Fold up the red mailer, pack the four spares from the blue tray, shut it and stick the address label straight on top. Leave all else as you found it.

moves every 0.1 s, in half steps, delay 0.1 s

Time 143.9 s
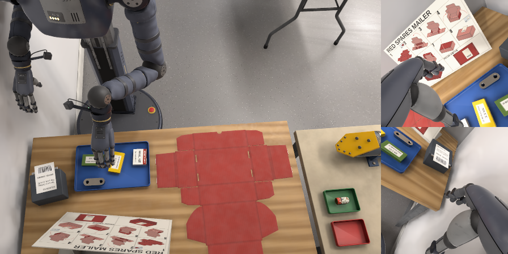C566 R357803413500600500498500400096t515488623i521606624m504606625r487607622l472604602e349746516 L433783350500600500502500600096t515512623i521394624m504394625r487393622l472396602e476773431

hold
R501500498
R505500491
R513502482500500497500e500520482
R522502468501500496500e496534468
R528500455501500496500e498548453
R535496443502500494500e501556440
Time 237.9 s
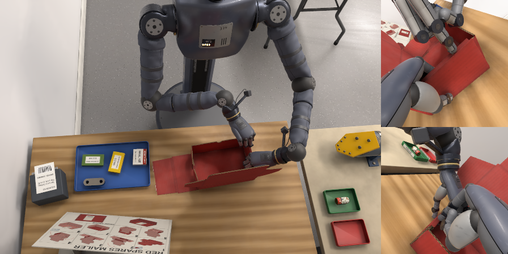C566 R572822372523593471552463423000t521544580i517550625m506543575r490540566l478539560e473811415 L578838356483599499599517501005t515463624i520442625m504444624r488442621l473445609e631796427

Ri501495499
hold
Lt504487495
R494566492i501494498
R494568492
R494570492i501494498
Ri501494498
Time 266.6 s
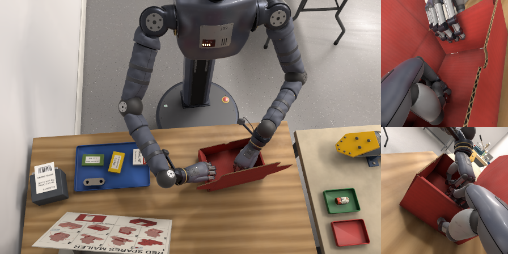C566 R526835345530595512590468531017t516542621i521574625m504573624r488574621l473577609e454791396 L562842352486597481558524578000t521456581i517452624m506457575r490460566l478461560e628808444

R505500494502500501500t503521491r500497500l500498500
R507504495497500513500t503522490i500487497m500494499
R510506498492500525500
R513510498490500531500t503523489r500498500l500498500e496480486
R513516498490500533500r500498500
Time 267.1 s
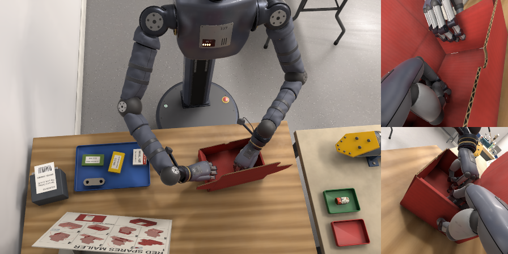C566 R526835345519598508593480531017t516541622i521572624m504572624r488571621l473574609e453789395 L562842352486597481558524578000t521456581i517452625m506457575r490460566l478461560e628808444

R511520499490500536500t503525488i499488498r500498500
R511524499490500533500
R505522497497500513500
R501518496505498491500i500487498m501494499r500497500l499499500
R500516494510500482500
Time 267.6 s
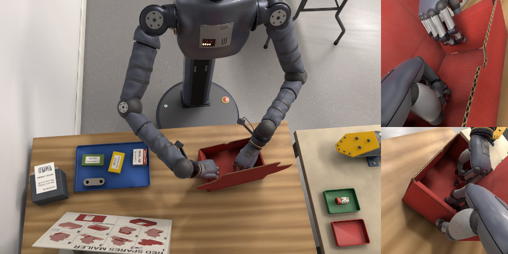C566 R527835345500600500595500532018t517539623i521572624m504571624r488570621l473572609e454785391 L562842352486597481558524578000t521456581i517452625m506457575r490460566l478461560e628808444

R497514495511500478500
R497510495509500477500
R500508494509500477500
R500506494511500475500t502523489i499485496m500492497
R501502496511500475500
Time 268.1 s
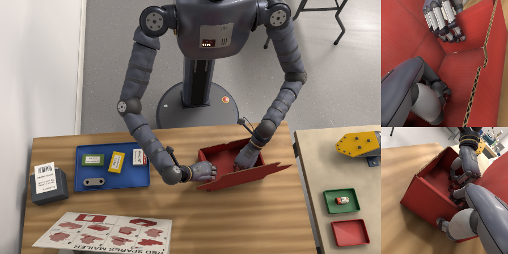C566 R526835345521597508592478531016t517541622i521573625m504572625r487570622l472571609e453788394 L562842352486597481558524578000t521456581i517452625m506457575r490460566l478461560e628808444

R504502495507498482500
R504502495
R505500497501500498500
hold
hold
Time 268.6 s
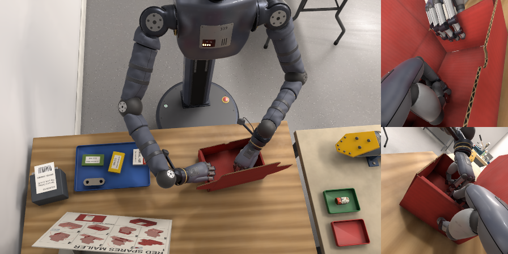C566 R526835345530595512590468530013t516542622i520571625m504570624r487569622l472571609e454790395 L562842352486597481558524578000t521456581i517452625m506457575r490460566l478461560e628808444

hold
R508504496497500513500
R513506498491500526500
R514510499488500532500
R514516499490500533500t503522490i500489497m500496499r500499500
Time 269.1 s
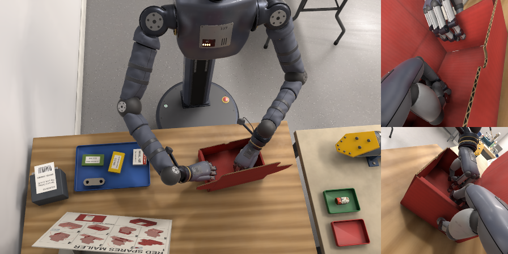C566 R526835345517598507593481531013t516542622i520570624m504569623r487568621l472571609e453789395 L562842352486597481558524578000t521456581i517452625m506457575r490460566l478461560e628808444

R514520499490500533500
R511522499493498530500t503523489i500490498m500497500r500501500e511482483
R507520498498498512500
R503518497506500490500
R498516496510500479500
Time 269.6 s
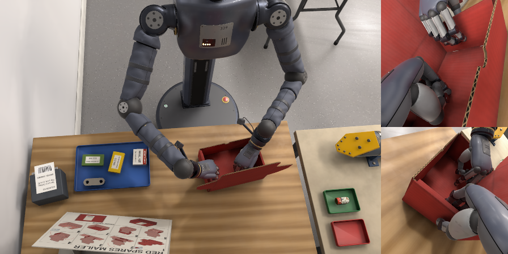C566 R527835345499600500595501532014t517540623i520569624m504569624r487569621l472571609e454784391 L562842352486597481558524578000t521456581i517452625m506457575r490460566l478461560e628808444

R498512496509500477500
R501510496511500475500
R501508496511498475500i500488497m500495498r500498500
R501504496511498475500t503521490
R504502495509500477500 Li497480504
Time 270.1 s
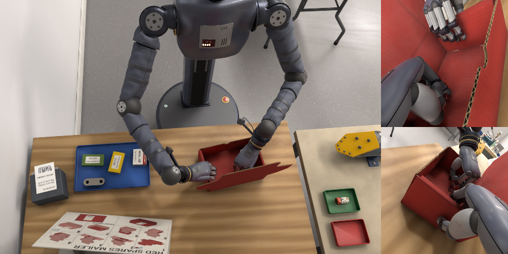C566 R526835345521597509592477531012t516543622i521570625m504569624r487569621l472571609e453788394 L562842352486597481558524578000t521456581i517452624m506457575r490460566l478461560e628808444

R505500497506500484500t503519491r500501500
hold
Rt503521490i500487496m500494498r501495499l500498500 Li497481504
Rr500496499 Li497482504
hold
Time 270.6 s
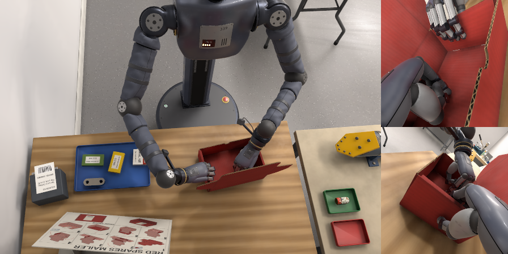C566 R526835345530595511590468530011t516543622i521569624m504568624r488568621l472571609e453790395 L562842352486597481558524578000t521456581i517453624m506457575r490460566l478461560e628808444

hold
Rr500499500
hold
hold
R510502498499498507500
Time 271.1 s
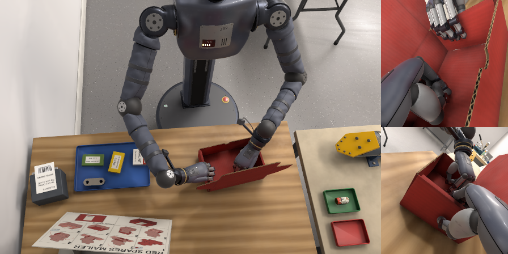C566 R526835345530595511590468530009t517544622i521568624m504567624r487567621l472570609e453790395 L562842352486597481558524578000t521456581i517453624m506457575r490460566l478461560e628808444

R513504500495498522500
R516508500490500531500
R516512500488500532500m500496499
R514516502490500533500i499490497
R514520502491500535500r500501500 Li497481504
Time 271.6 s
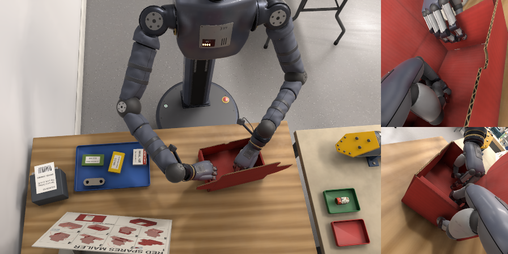C566 R526835345508600503594491532009t517543622i521567624m504566623r487566621l472570609e453787393 L562842352486597481558524578000t521456581i517452624m506457575r490460566l478461560e628808444

R513520500m500497500
R507518498504498495500i500491498
R503514497508498481500t502524488r500499500 Li497481504
R503512497509500477500 Li497481504
R503510497511500475500m501497499e494512510 Li497482504
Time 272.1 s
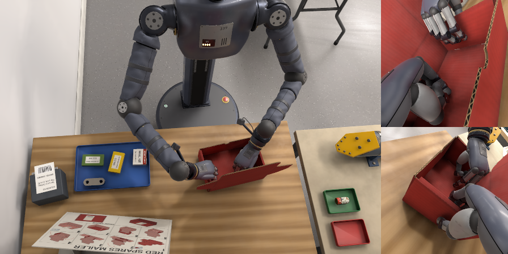C566 R526835345506600503594494532009t517543622i520567624m504567624r487567621l472570609e454786392 L562842352486597481558524578000t521456581i517452624m506457575r490460566l478461560e628808444

R503508497511500475500i500490498 Li497480504
R504504495511498475500i500489497m501496498r500501500 Li497481504
R505502497509498474500t502521490m500495498 Li497484504
R507500498507500480500 Li497485505
Rr500499500 Li498487505
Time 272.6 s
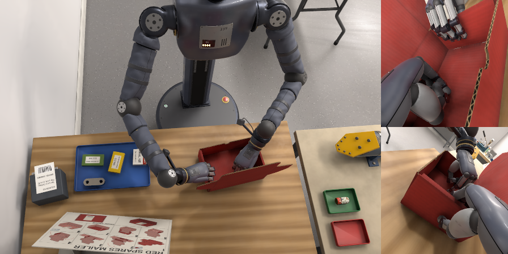C566 R525835345528595511590470531005t516546621i521566624m504566623r487567621l472570609e453789395 L562842352486597481558524578000t521456581i517452623m506457575r490460566l478461560e628808444

Rr500498499 Li498488504
Rt503519490 Li498489503
Rr501500500 Li498490503
Li498491503
Rt503521490i500489497r500498500l500498500
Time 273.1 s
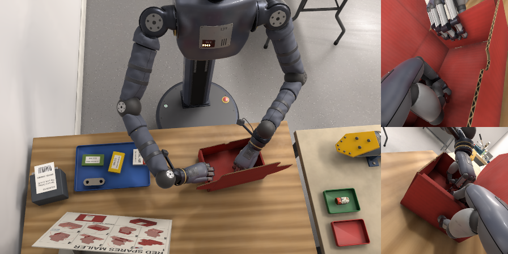C566 R525835345529595512590468530005t516546621i521566624m504565623r488566621l472570609e453790395 L562842351486597481558524578000t521456581i518454623m506457575r490460566l478461560e628808444

R511502499499498504500t502517493i500491498m500498500 Li499492503
R514510499497498513500t502514494i500493498 Li499493502
R516520500494500519500t502512495m500499500 Li499494502
R517528501493500520500t501511495i499494498
R516528503496498517500t500511495i499497499 L502512504
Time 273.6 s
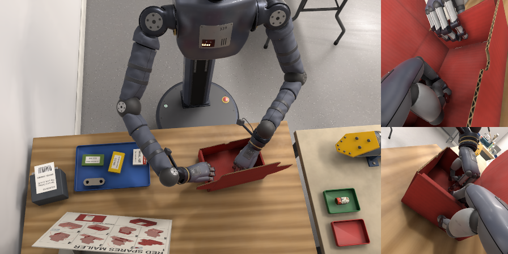C566 R525836344520598508593479531004t517546622i521565624m504565624r487565621l472568609e453788394 L562842351486597481558524578000t521456581i518454623m506457575r490460566l478461560e628808444

R514522502t500511496i500498500m500501500 L502470504i499497502
L500424500
Rt499507498i500494499m500498500 L501394498i501504499
Rt499505498 L489400504498496499500i500502499
R500508503t499506497m500496499l500499500 L474418506497490500500
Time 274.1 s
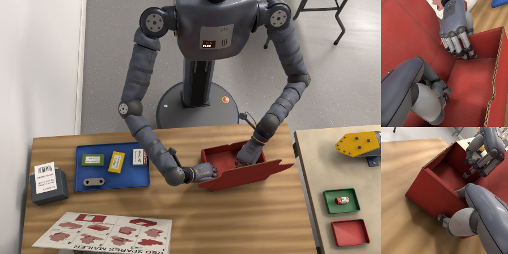C566 R527838344515599507593484532005t517548621i521568625m504567624r487565621l472568609e454788394 L562825352488598483558521579000t521456581i517452625m506457575r490460566l478461560e630805440

L448444511496484502500
L423468516495476503500
L405484519495468503500
L398488521492466504500
L394490523490466502500e401522490
